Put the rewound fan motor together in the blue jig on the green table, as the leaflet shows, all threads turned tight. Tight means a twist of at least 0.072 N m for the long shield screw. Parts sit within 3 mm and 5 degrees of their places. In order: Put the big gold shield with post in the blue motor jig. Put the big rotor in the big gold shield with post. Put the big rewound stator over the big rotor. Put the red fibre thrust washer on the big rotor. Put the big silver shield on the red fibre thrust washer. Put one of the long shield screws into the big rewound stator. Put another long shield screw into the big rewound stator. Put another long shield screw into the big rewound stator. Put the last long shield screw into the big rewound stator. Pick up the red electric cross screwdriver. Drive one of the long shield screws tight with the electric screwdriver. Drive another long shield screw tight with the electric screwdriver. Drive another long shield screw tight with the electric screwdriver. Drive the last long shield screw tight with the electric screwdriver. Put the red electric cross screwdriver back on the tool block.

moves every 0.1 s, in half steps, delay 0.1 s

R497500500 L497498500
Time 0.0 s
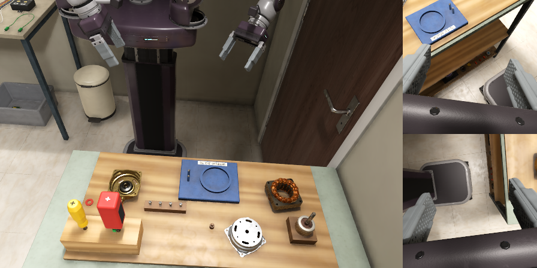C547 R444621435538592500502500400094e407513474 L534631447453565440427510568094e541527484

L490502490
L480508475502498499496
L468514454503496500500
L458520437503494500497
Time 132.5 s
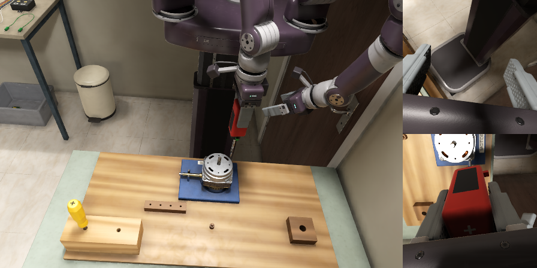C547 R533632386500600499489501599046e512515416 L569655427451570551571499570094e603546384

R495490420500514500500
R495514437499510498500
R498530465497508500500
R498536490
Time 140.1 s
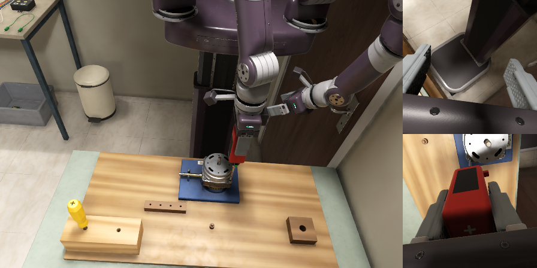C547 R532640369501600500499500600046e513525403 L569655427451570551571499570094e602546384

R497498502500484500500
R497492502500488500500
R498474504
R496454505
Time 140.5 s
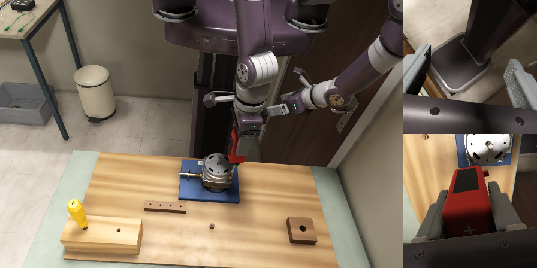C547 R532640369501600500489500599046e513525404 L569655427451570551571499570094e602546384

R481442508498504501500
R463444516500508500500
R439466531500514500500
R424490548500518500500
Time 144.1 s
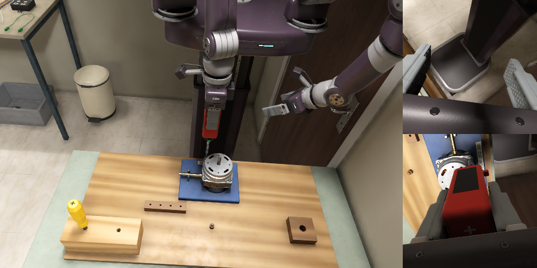C547 R514639389501600499501501600047e504517413 L569655427451570551571499570094e602546384

hold
hold
hold
R497506502
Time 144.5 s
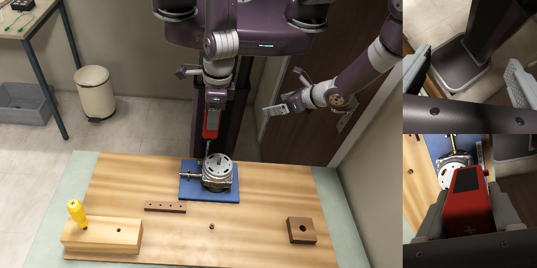C547 R515639389501600499501501600047e504517413 L569655427451570551571499570094e602546384

hold
hold
hold
hold
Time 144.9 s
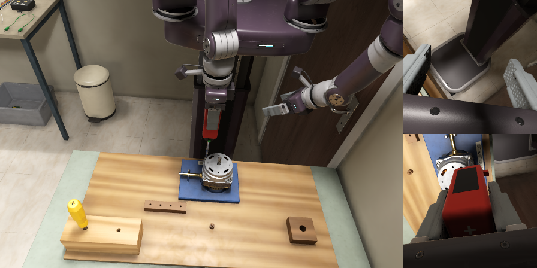C547 R514640389501600499501501600047e504517413 L569655427451570551571499570094e602546384

R497506502
hold
hold
hold
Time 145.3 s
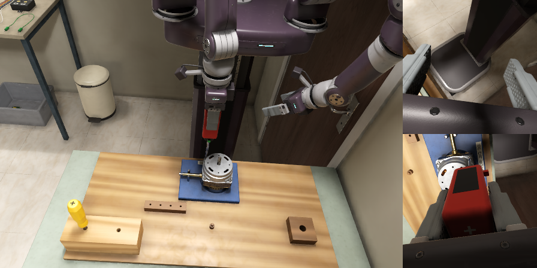C547 R514640389501600499501501600047e504517413 L569655427451570551571499570094e602546384

hold
R498506501
hold
R497506502
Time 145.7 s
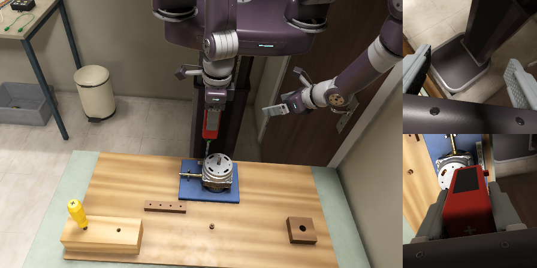C547 R514640389501600499501501600047e504517412 L569655427451570551571499570094e602546384

R497506502
hold
hold
hold
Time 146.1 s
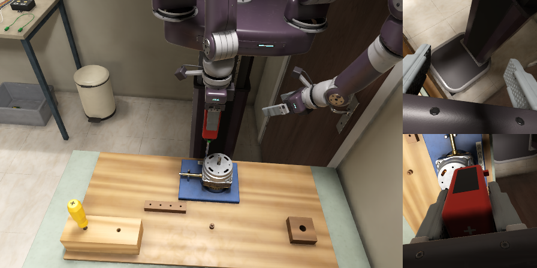C547 R514640389501600499501501600047e504517412 L569655427451570551571499570094e602546384

hold
R497506502
hold
hold
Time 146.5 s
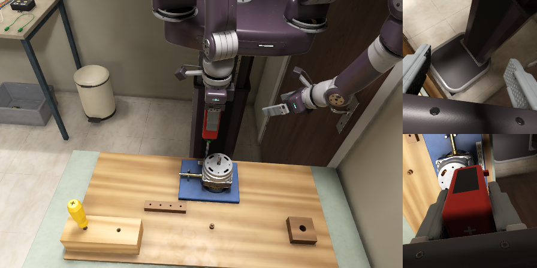C547 R514640389501600499501501600047e504517412 L569655427451570551571499570094e602546384

R498506501
hold
hold
R497506502
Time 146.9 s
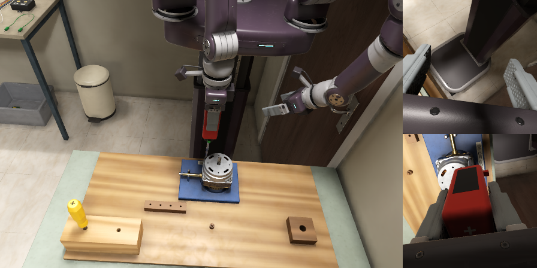C547 R514640389501600499501501600047e504517412 L569655427451570551571499570094e602546384

hold
hold
hold
hold
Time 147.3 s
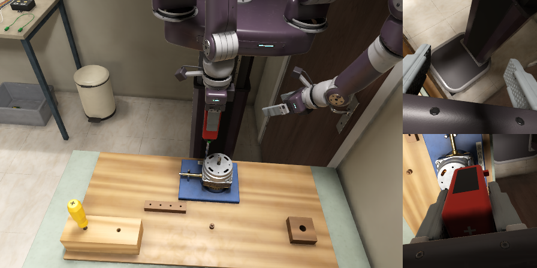C547 R514640389501600499500501600047e504517412 L569655427451570551571499570094e602546384

hold
hold
hold
hold
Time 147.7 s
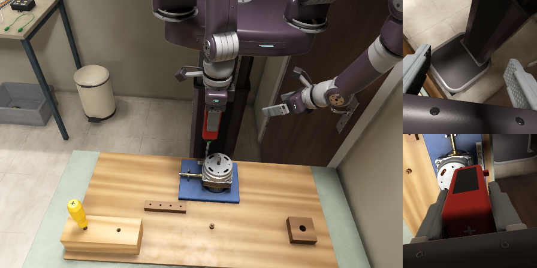C547 R514640389501600499499501600047e504518412 L569655427451570551571499570094e602546384

R497506502
hold
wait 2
R497504502498494501500
R497500502498484501500
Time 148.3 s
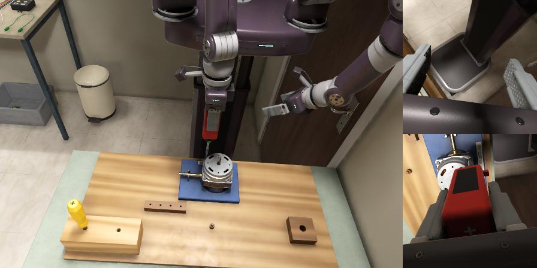C547 R514640389501600499499501600047e504518412 L569655427451570551571499570094e602546384

R497498502498484501500
R497492502500490500500
R497470502500494500500
R497448502
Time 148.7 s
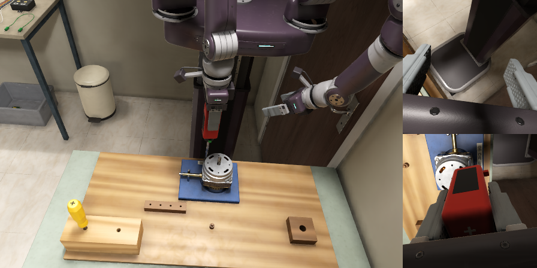C547 R514639390501600499489501599046e504517412 L569655427451570551571499570094e602546384

R498428501
R496416501
R485416489500502500500
R470430472
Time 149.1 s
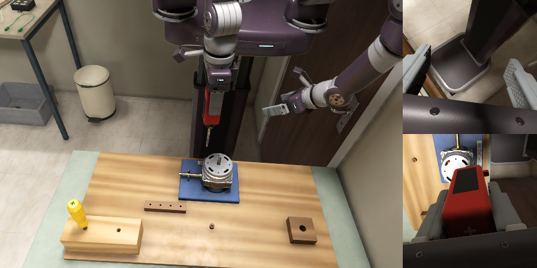C547 R513624389501600499489502599046e500507421 L569655427451570551571499570094e603546384

R450460450500502500500
R433492432500504500500
R426514425500506500500e475518437 Le498500501
R426522422
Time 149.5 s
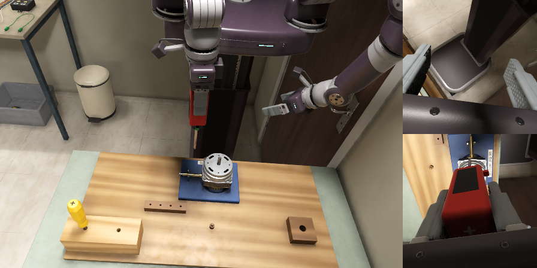C547 R502618377502600500491501600046e494504420 L569655427451570551571499570094e603546384

R427526427498504501500
R426526430498504501500
R426524430497504502500
R427524427498506501500
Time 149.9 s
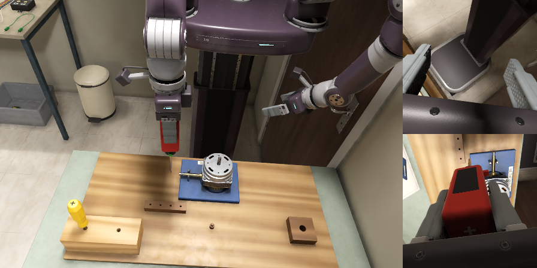C547 R487624360503600500494500600046e487511406 L569655427451570551571499570094e603546384

R427526427498506501500
R428526426498504501500
R428524426498504501500
R428524428498504501500
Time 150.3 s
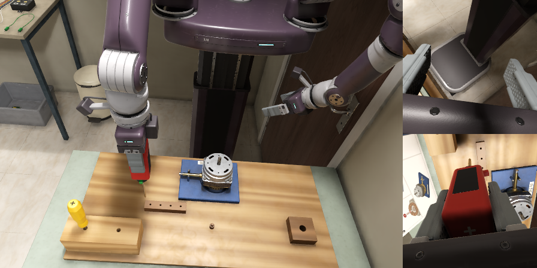C547 R471630344503600501498499600046e478522394 L569655427451571551571499570094e603546384

R434524434496504501500
R444526444496504501500
R463528465
R484530484
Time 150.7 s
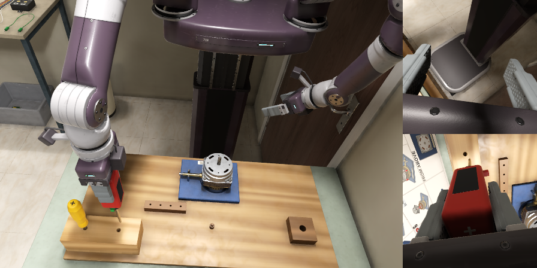C547 R458637330503600500500500600046e470536385 L569655427451571551571499570094e603546384

R496518498
hold
R501494502500500500500
R501496502
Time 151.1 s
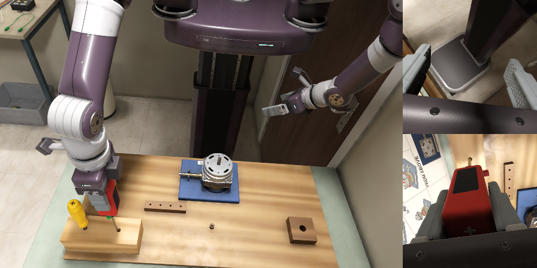C547 R457640329502600499501501600046e469540383 L569655427451571551571499570094e603546384

hold
hold
hold
hold
R502494503
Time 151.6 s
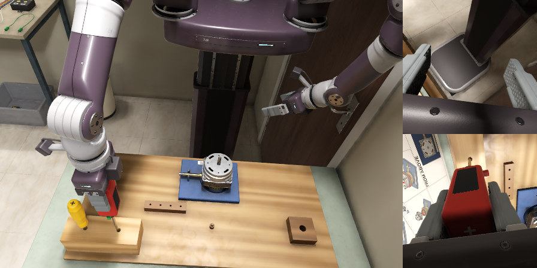C547 R457641329503600500501500600046e469541383 L569655427451571551571499570094e603546384

hold
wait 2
R501498502
R502500503500502500500
R502504503
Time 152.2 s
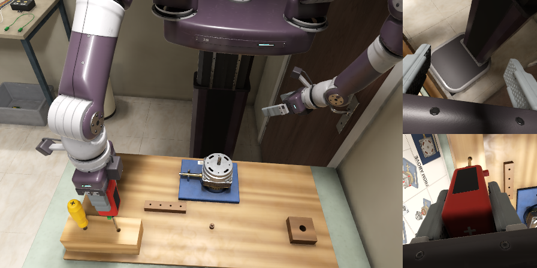C547 R457640329503600500501500600046e469541383 L569655427451571551571499570094e603546384

R501504504
R500504503
R500504503
R501502502
